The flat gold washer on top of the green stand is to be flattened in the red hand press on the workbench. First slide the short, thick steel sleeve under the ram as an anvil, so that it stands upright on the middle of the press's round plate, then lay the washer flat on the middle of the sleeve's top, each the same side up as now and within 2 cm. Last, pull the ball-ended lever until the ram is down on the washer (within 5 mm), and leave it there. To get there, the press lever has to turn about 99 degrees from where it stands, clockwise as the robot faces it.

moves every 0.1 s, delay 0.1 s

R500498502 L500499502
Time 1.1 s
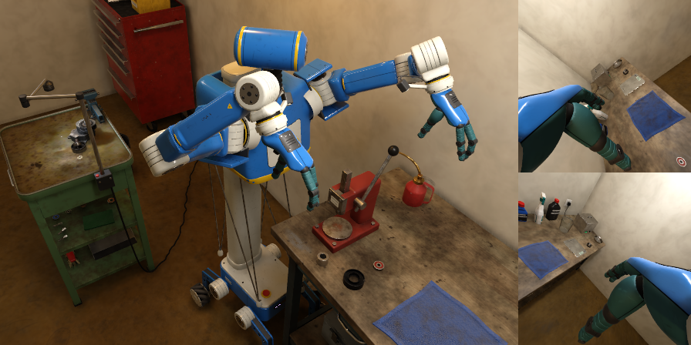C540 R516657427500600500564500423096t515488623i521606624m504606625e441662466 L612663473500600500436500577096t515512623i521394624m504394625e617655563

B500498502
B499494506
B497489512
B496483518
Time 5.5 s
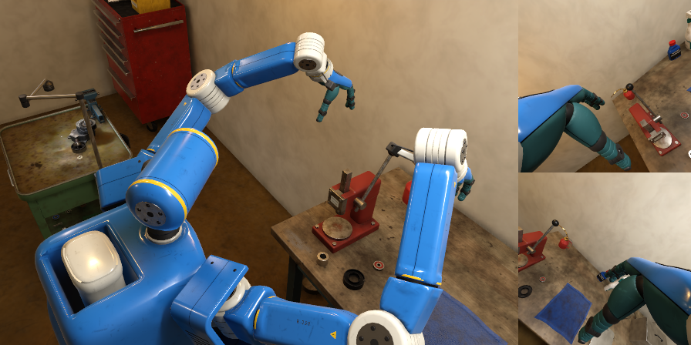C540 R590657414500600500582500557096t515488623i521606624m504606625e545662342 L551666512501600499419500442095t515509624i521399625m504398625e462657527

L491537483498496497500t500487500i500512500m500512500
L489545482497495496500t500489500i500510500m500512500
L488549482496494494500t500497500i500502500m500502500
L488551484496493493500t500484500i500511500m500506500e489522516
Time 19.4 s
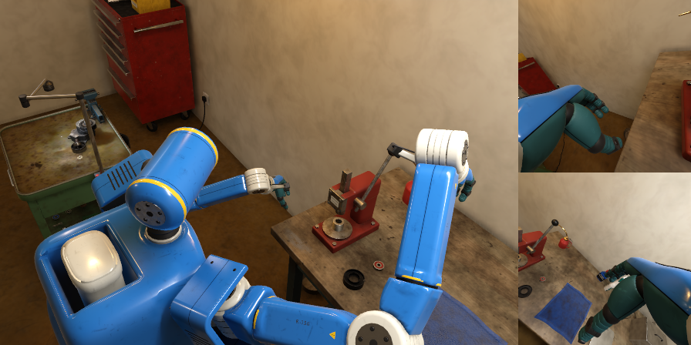C540 R590657414500600500582500557096t515488623i521606624m504606625e545662341 L519773543537593496489500401052t515487625i521419626m504420625e419760523

L448503522502507511500
L446504517502509509500
L445506513501510506500
L443507509500512504500
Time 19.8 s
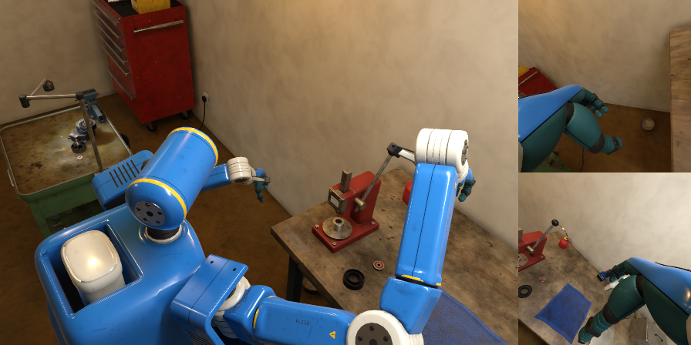C540 R590657414500600500582500557096t515488623i521606624m504606625e545662342 L498775551523597496479500402052t515487625i521419626m504420625e399755526

L443508505500513502500
L443508502500514501500
L443509501500514500500
L444509501500514500500
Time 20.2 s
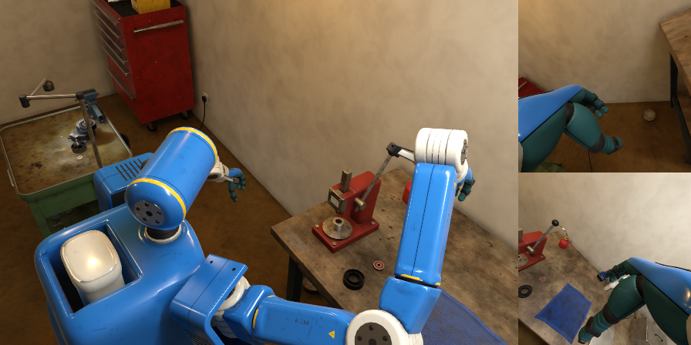C540 R590657414500600500582500557096t515488623i521606624m504606625e545662342 L478778553519598492463500407052t515487625i521419626m504420625e378749521

L443509501500514500500
L443510501500515500500e450461469
L443510501500515500500
L443510501500514500500
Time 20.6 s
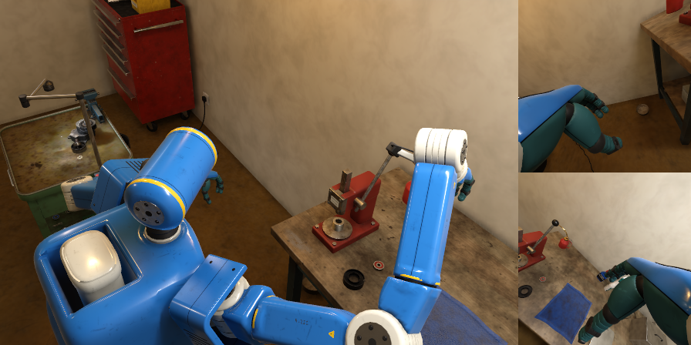C540 R590657414500600500582500557096t515488623i521606624m504606625e545662342 L455782554517598489445500416052t515487625i521419626m504420625e355736509

L444509501500514500500
L443509501500514500500e478472474
L443508502500514500500e485497467
L444509501500514500500e492521461
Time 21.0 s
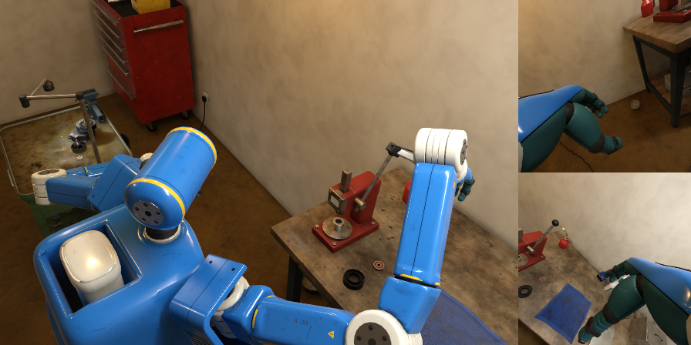C540 R590657414500600500582500557096t515488623i521606624m504606625e545662342 L430787555514598485428500431052t515487625i521419626m504420625e341721494

L445509500500515500500e498526466
L444510499500516500500e500518477
L446509500500515500500
L449508500500514501500
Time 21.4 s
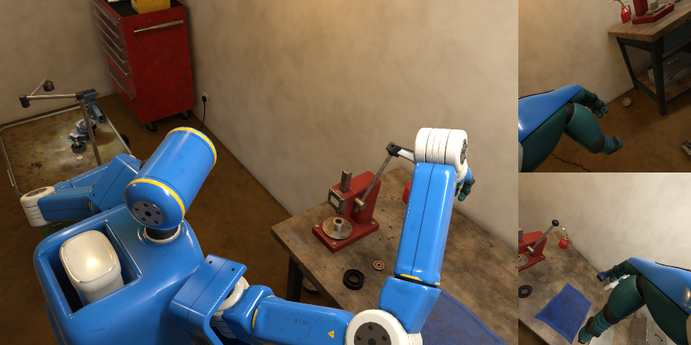C540 R590657414500600500582500557096t515488623i521606624m504606625e545662342 L407791556512598482415501447052t515487625i521419626m504420625e340728483

L458506500500511501500
L469505500500508501500
L481503500500505500500
hold
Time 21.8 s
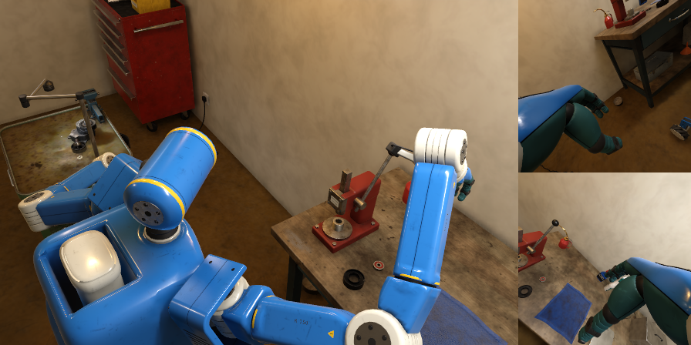C540 R590657414500600500582500557096t515488623i521606624m504606625e545662342 L391794556509598481409500459052t515487625i521419626m504420625e340729482

hold
hold
hold
hold
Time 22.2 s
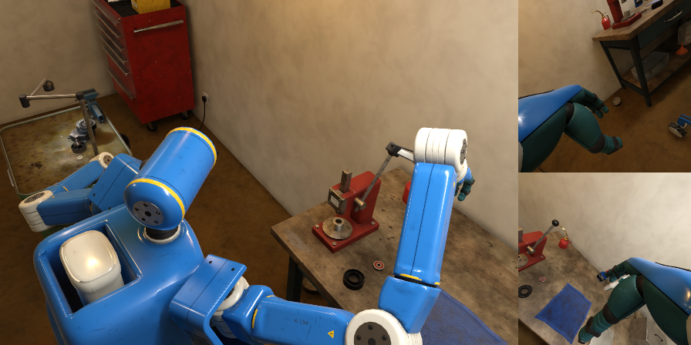C540 R590657414500600500582500557096t515488623i521606624m504606625e545662342 L390794556509598481408500460052t515487625i521419626m504420625e340729482

hold
L500499499
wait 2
Lt500501500i500499500m500501500
Lt500506501i499493501m500511495
Lt500515501i497484501m501529479
Lt500521499i495481499m502535460
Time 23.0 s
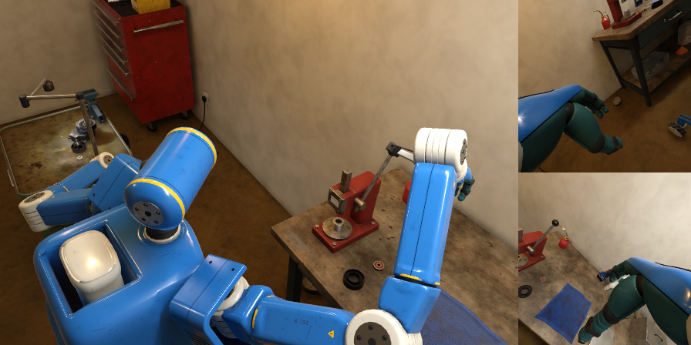C540 R590657414500600500582500557096t515488623i521606624m504606625e545662342 L391794556509598481408500460054t515490625i520415626m504426623e340729482

Lt500519498i496482497m502525456
Li497490497m501510473
Lm501502489
Lm500500495
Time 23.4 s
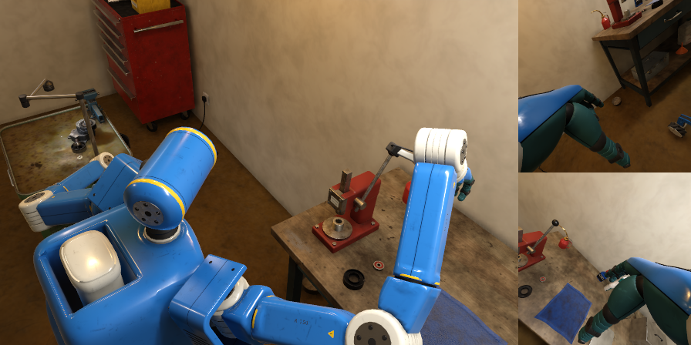C540 R590657414500600500582500557096t515488623i521606624m504606625e545662342 L391794556509598481408500460070t515511623i516395624m506457579e340729482

Lt500501500
hold
hold
B498503501
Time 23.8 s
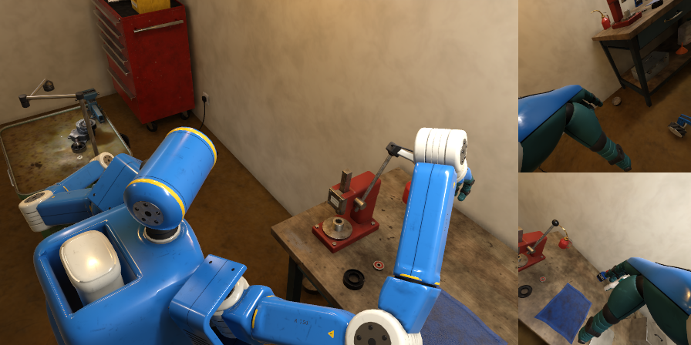C540 R590657414500600500582500557096t515488623i521606624m504606625e545662342 L391794556509598481408500460071t515512623i515395624m506457574e340729482

B496509501
B493517501
B491524502
B488530503
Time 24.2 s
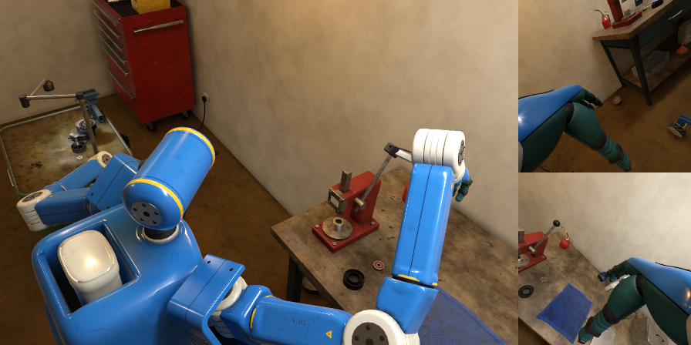C540 R587658416499600501582500557096t515488623i521606624m504606625e540662346 L387793558508598481409500459071t515512623i515395624m506457574e334729486

B486536503
B484541503
B482546504
B479551505
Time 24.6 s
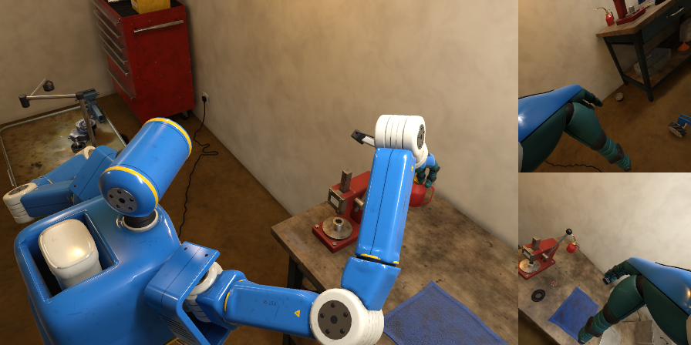C540 R571657428500600500581500558096t515488623i521606624m504606625e525662358 L370794568509598481409500459071t515512623i515395624m506457574e318729495

B477555505
B477558505
B476562505
B475564505
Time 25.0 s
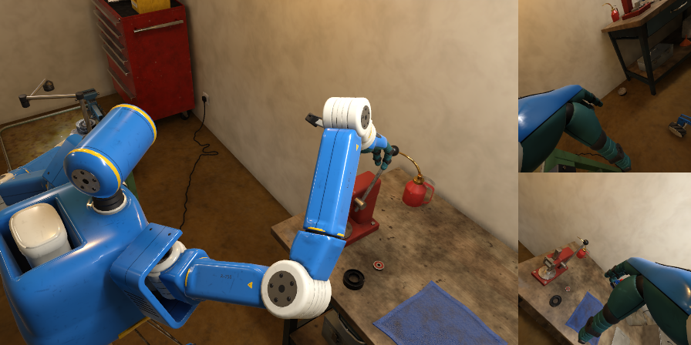C540 R552657442500600500580500559096t515488623i521606624m504606625e509662369 L349793579509598481410500457071t515512623i515395624m506457574e300729504

B473567506
B472568506
B473567506
B473568506
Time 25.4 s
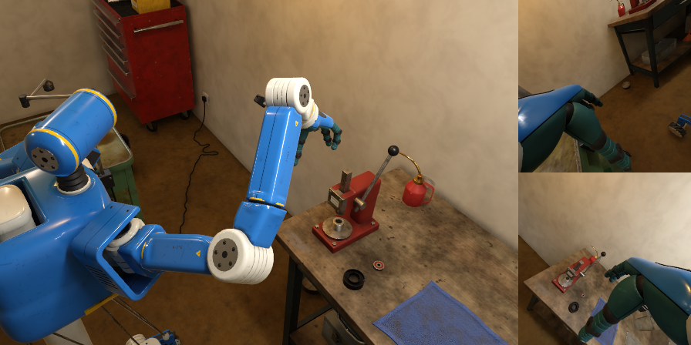C540 R523657463500600500579500561096t515488623i521606624m504606625e478662392 L317794596509598481410500456071t515512623i515395624m506457574e266729522

B473567506
L500499499 B473566505
B475563505
B476560505
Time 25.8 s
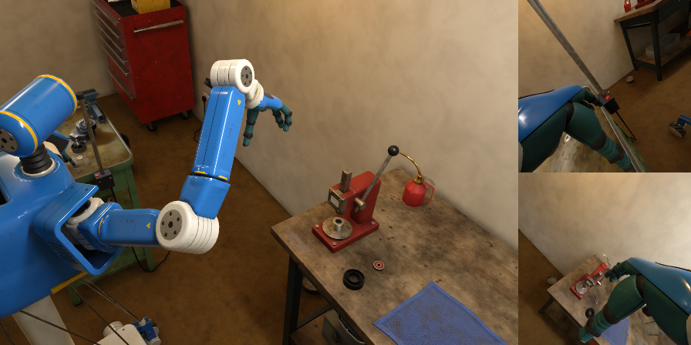C540 R495657482500600500578500562096t515488623i521606624m504606625e452662409 L287794611510598481411500454071t515512623i515395624m506457574e239729536

B477557505
B479553505
B481547504
B483543504
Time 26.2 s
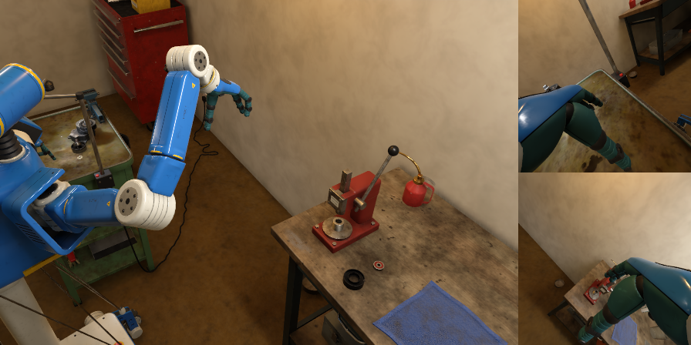C540 R472657498500600500577500563096t515488623i521606624m504606625e431662423 L262794623510598481412500453071t515512623i515395624m506457574e216729547

B485537503
B487532503
B490526502
B493519502
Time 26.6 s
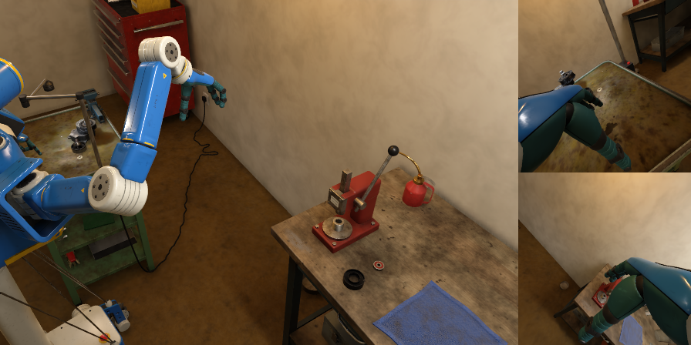C540 R459657506500600500577500564096t515488623i521606624m504606625e421662429 L248794630510598481412500452071t515512623i515395624m506457574e204729552

B495513501
B497507501
hold
hold
